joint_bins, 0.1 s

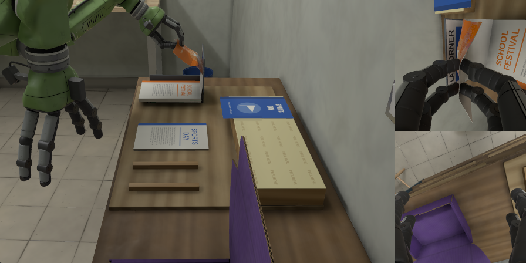R joints -11 18 89 9 67 -156 -13, 568 -105 266, 0 0 -100, 0 100 0, 126, tips 18 -74 147, 18 74 147, -18 74 147, -18 -74 147. L joints 62 -6 65 57 58 -90 -11, 464 653 206, 71 28 -64, -60 -24 -77, 0, tips 19 5 145, 18 -6 145, -18 -6 145, -18 5 145. Torso joints 768. Base. Camera 969 -575 644, -29 81 -50, 94 34 2

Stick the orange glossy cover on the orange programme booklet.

128 128 128 128 128 128 128 255 128 128 128 128 128 128 128 128 128 128 128 128 133 118 128 134 131 129 122 1 128 128 128 128 128 128 128 128 128 128 128 128 128 128 128 128
